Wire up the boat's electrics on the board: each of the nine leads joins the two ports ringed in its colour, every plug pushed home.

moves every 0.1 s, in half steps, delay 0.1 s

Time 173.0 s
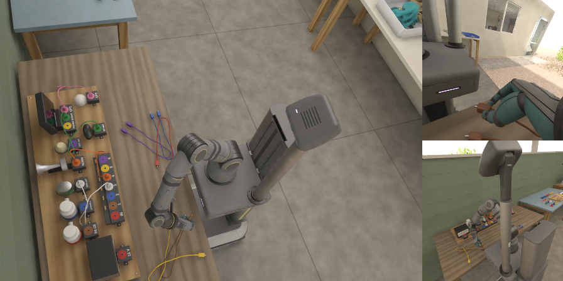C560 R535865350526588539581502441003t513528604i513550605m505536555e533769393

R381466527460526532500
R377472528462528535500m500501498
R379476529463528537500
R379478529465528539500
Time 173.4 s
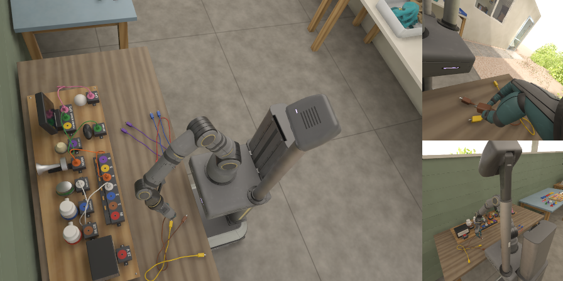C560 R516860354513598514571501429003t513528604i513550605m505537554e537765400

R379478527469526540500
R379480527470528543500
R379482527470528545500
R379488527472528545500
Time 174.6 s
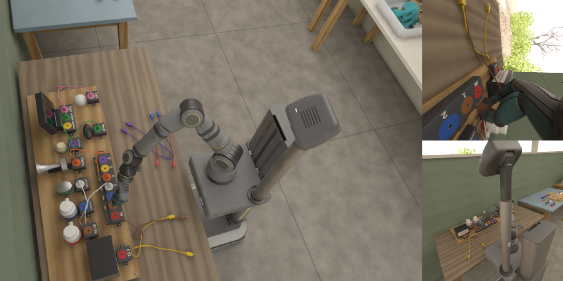C560 R459867364442579480532500405003t513528604i513549605m506538553e527775424

hold
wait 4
R500500500
R502502500
hold
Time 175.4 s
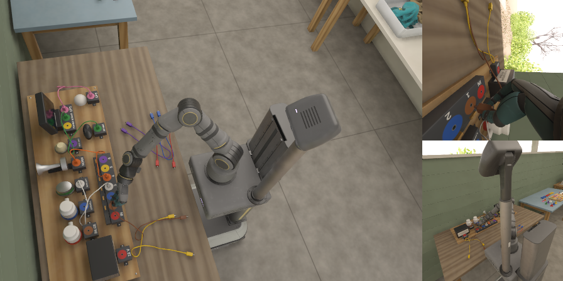C560 R459869364441579480532500405003t513528604i513549605m506538553e526777426

R500500500
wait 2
R500502500
R498506498
R498510498
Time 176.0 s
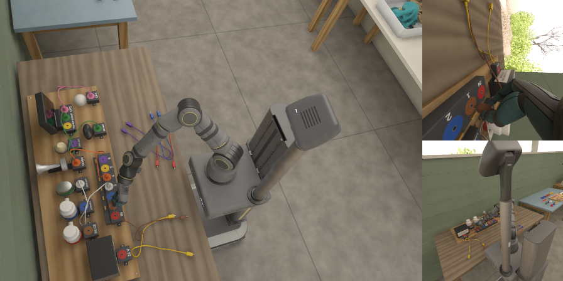C560 R459870364441579480532500405003t513528604i513549605m506538553e526777426

R498510498
R498510500
R500510500
R500510500502500492500e492508500
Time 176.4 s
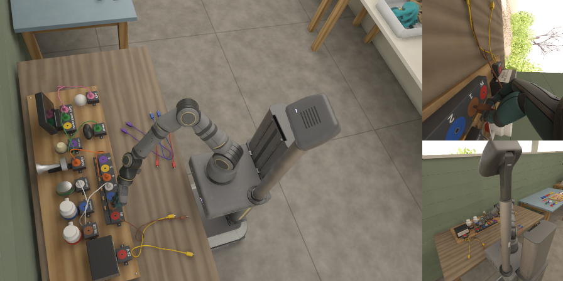C560 R459872363441579480532500405003t513528604i513549605m506538553e524780427

R498506500506500481500e491500477
R496504499510500472500t505516494
R494504499511500468500
R496504499512500466500
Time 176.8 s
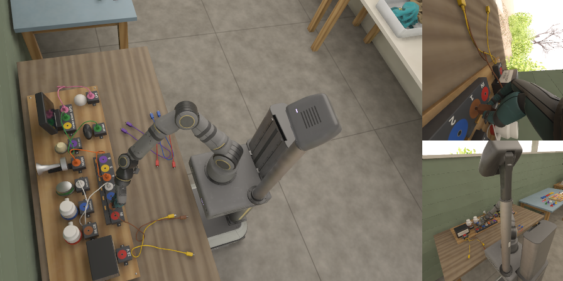C560 R459872363451586483532500405003t511528604i513550605m506538553e523779423

R496504501512500466500
R496504501512500466500
R496502501512500466500t501517494
R496502499510500472500
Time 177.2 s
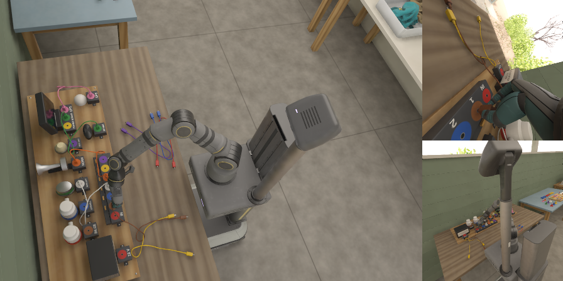C560 R459873363470595489533500405003t514528604i513549605m506538553e521780414

R498504502508500483500
R500504502504500493500
hold
R502502502
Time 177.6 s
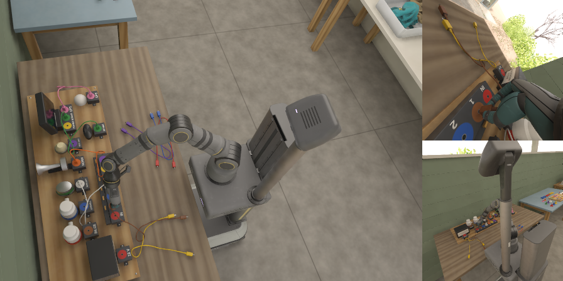C560 R459873363480598493533500405003t511528604i513550605m506538552e518782410

hold
hold
hold
hold
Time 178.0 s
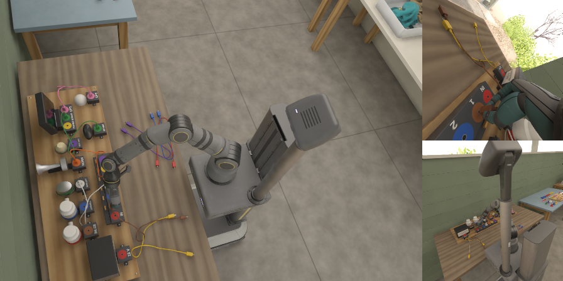C560 R459873363480598493533500405003t510528604i513550605m506538552e518782410

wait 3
R501502504495500497500
R500502508489500495500t505524490i505476488
R500508508487500495500t506529486i506471484
R499514506491500496500
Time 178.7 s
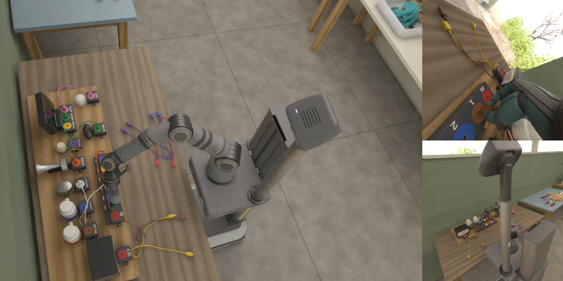C560 R459873364482598489533495406003t510528604i513549605m506538552e518784412

R501518506491500496500
R501518506491500496500t507529486i506471484
R503520505497500497500
R503522503502500498500
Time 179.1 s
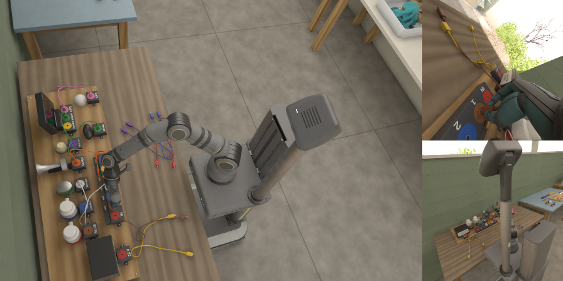C560 R459874364483597483533489406002t508529603i513549605m506538552e517785414

R502522502498500498500
R497522505493500496500
R493518503497500497500
R496514499506500499500
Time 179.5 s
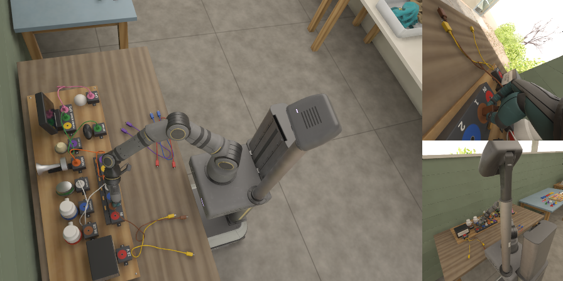C560 R460875364484597481532487406000t504530602i514548605m506538552e516787415

R500514498512500503500
R502514498510500502500
R502508500
R498502500
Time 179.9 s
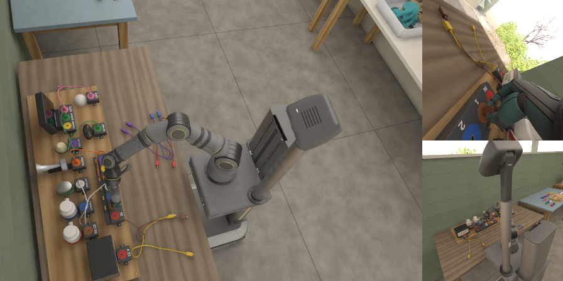C560 R460876364483597485533491406001t504530603i514548605m506538552e516786414

R498502500
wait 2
R498500500t511526489i504475486m500500501
R500496500t510513496i502488494m500500502
R500490500t509496501i499505500m500499506
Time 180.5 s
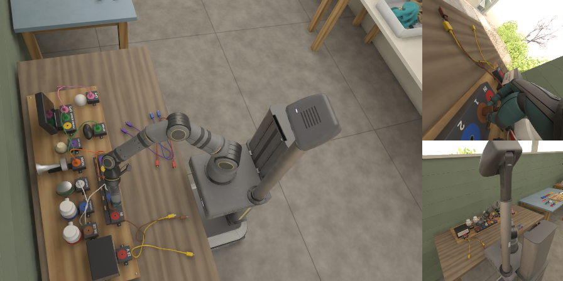C560 R460875364483597485533491406001t504529603i514548605m506537553e517785413

R503476503502500498500t508491501i498511500m500498507
R511440506506502493500t509490501i498512500m500499508
R523408507510502484500t506492501i499510501
R547404502512504472500t501496500i499504500m500501505
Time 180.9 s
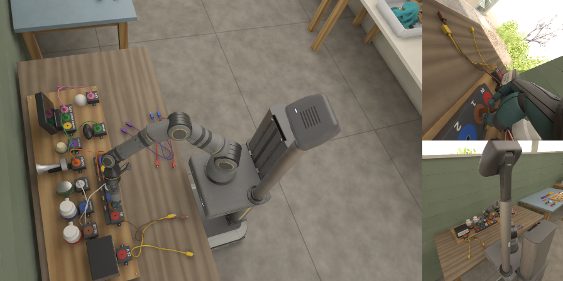C560 R461868365486598488532493405014t513521604i513558605m506535560e520780412

R571422493515504460500t499500500i500500501m500501502
R594458484519506453500i500498500
R604488474519506451500m500500499
R609510469517504451500
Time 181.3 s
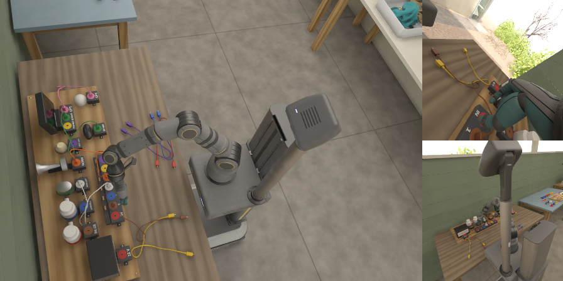C560 R473856364506600496528495404017t513519604i513560606m506536563e525774409

R609522469515504452500
R609528469515504452500
R607534468515504450500
R607540470515504450500
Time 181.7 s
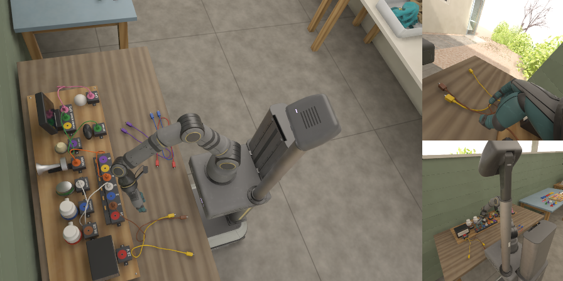C560 R494859359536593506524497403016t513519604i513559605m506536562e527772405

R602550473515504452500
R588560482512504454500
R572570489511502457500
R548568498506500473500e463552482
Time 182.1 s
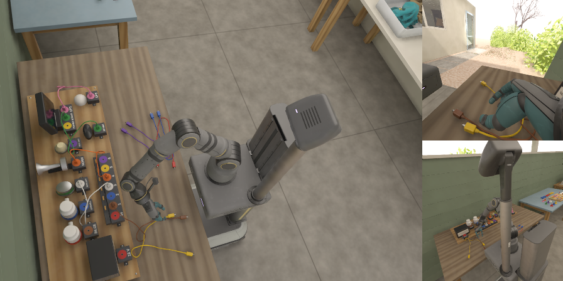C560 R514868354563577513521499402016t513519604i513559605m506536562e522777402

R531556501503500488500
R516534503500500498500
hold
hold
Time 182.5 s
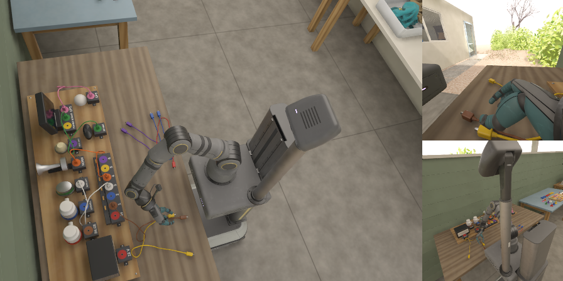C560 R522878353572568515520500402016t513519604i513559605m506536562e517785399

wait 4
R498498502
hold
hold
hold
R515510505502502500500
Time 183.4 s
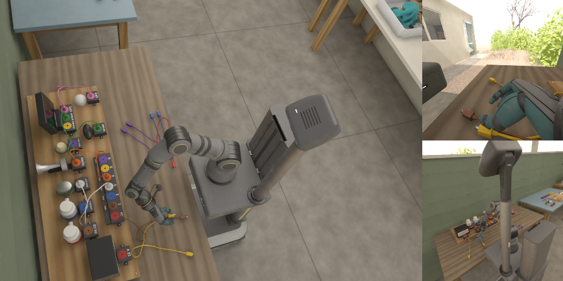C560 R521878354572568515520500402016t513519604i513559605m506536562e517785399

R530522511504504501500
R546534516504506501500
R550538515504508501500
R540534513502506500500
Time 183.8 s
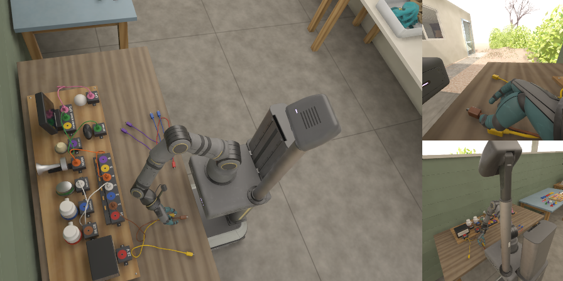C560 R529884356572568514517502401016t513519604i513559605m506536562e517785400

R525524508
R512514503
hold
hold
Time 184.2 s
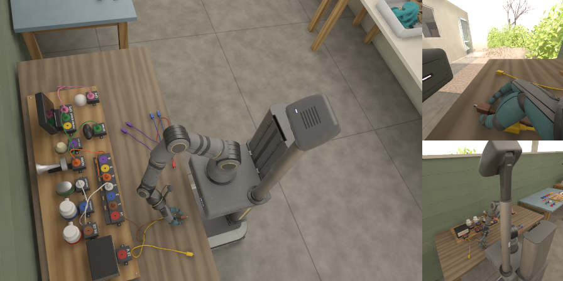C560 R532887357572568513515503401016t513519604i513559605m506536562e516786401

hold
Rt500502500i500497500
Rt500504500i500495500
Ri500495500
Rt500504500i500495500
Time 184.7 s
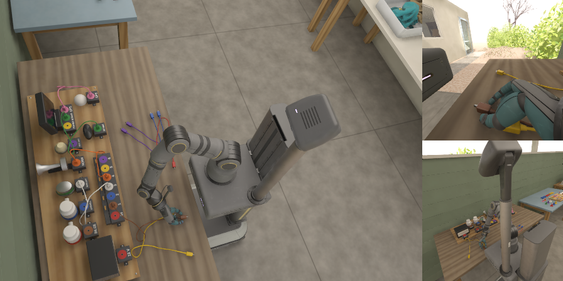C560 R532887357572568513516503401012t513522604i513556605m506536562e516786401

Rt499504500i500494500
Ri500494500
Rt500503500i501494500
Rt500499500i500498499
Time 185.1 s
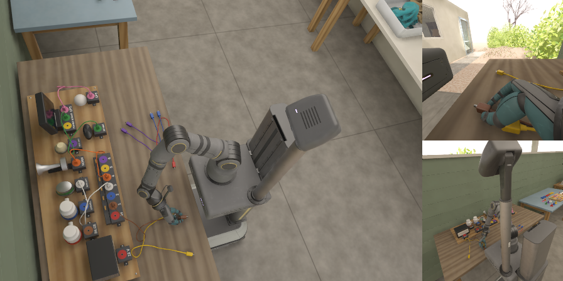C560 R532887357572568513516503401006t513525604i513551606m506536562e516786401

Rt501506498i501493497m500500499
Rt501513496i502487495m500500497
R500496502t502518494i503484494
R500484502i503485494m500500497
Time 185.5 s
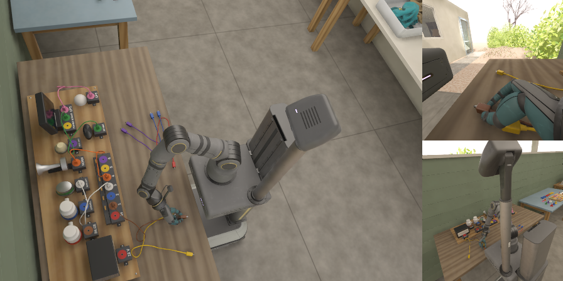C560 R532887357572568513516503401004t513526604i513548605m506536561e516786401

R500464502499500504500m500500497
R500428500497502516500i502485494
R498396500494502529500m500500497
R490380498494502538500
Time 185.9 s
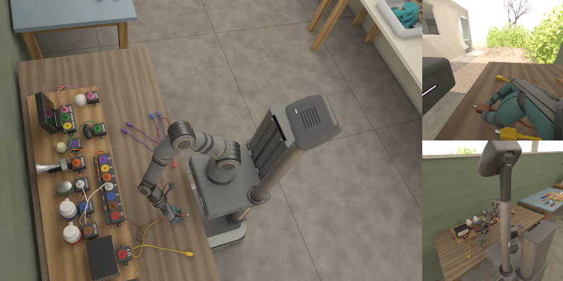C560 R532878357568573512515502401003t513526604i515548605m506536557e520780402

R480380496493500539500
R457390491493502539500m500500497
R437402486493502539500
R418418482493502539500
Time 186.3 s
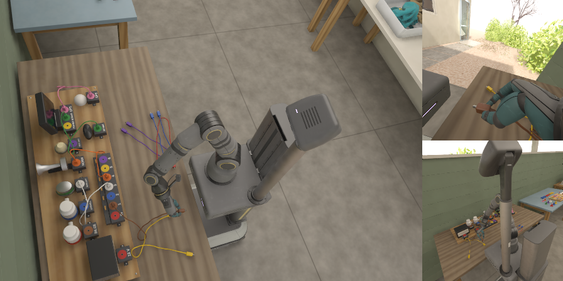C560 R526858355547588508513502401003t513527604i515548605m506536555e542761404

R404432479493502539500
R396444477493502539500t503516495m500501499
R393454476493502541500
R391462476495502542500
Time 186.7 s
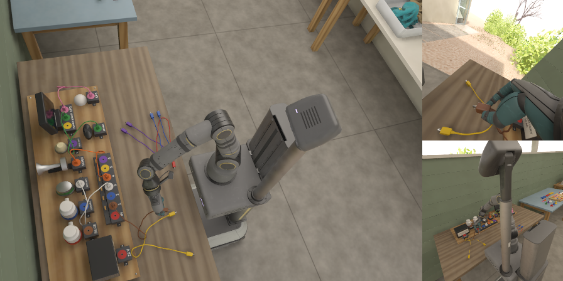C560 R505845351519598503511501401004t513527604i515549605m506537553e550758404

R389468476495502542500
R389474475495502542500
R386482477495502542500
R386490477495502542500
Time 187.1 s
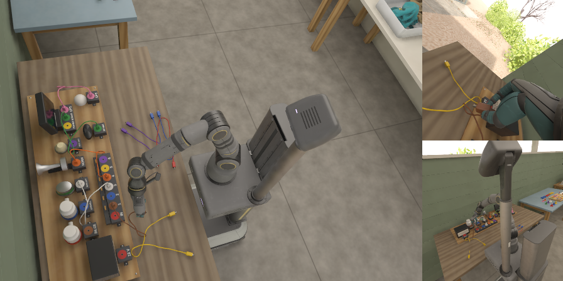C560 R486840346496600501510501401004t513527604i514549605m506537553e547759403

R385498475494502544500
R385508475494502544500
R387518475494502544500
R391534476495502542500
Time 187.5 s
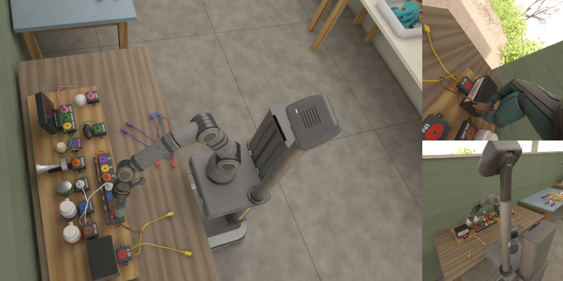C560 R464840341470595498509500400004t513527604i514549605m506537553e538764402

R396550477497502542500
R410572480496502544500
R428590484497502542500
R451602491496502538500
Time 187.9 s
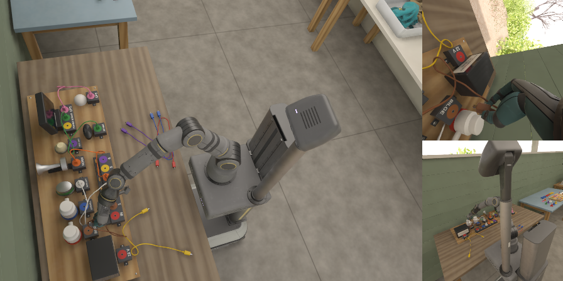C560 R444852337443582496508500400004t513527604i514549605m506537553e524776403

R470602496497502532500
R484582499498502520500t504516495
R490556498
R496530499
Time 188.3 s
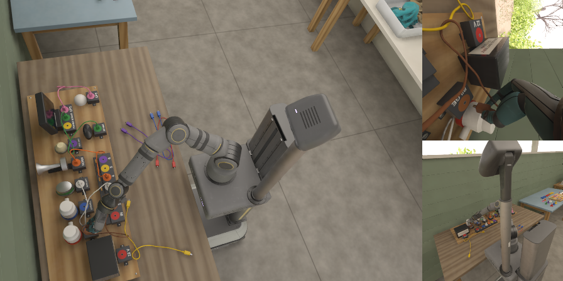C560 R439867336432573495507500400004t514527604i514549605m506537553e514790412

R498514500
hold
hold
hold
hold
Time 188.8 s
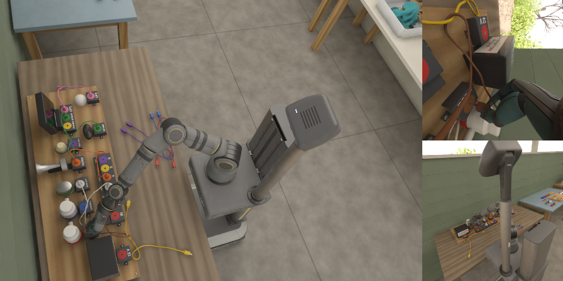C560 R438869336432573495507500400004t515527604i514549605m506537553e513792412

hold
R500504502
R498508502
R498510502t501516494
R498510500
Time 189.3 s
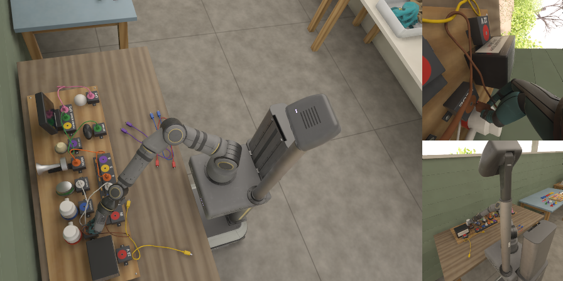C560 R438870336432573495507500400004t515527604i514549605m506537553e513792412

R500512500
R500512500500500498500
R500510500501500486500
R498508502503500470500
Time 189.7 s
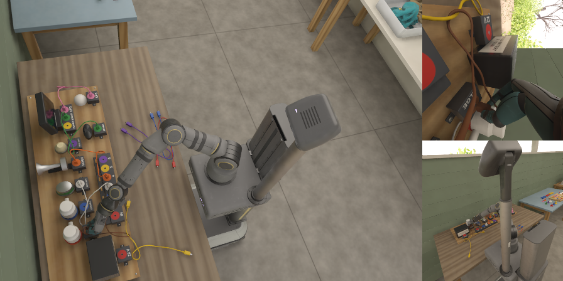C560 R438872336434575495507500400004t514527604i514549605m506537553e512793411

R494504501503500460500
R492500500503500458500e511490414
R491500502503500458500e503510429
R494502501503500458500
